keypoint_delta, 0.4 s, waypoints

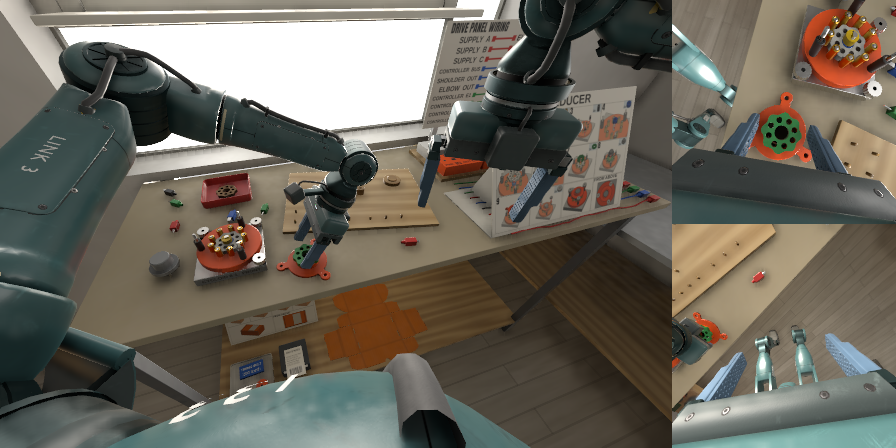R 181 206 260, 0 100 0, 97 0 -26, 110. L -67 381 334, -48 87 -14, -29 -1 96, 66. Base. Camera 425, 0 68 73, 100 0 0

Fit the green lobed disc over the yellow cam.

R500500500 L500506499501500497499501505 B500500501
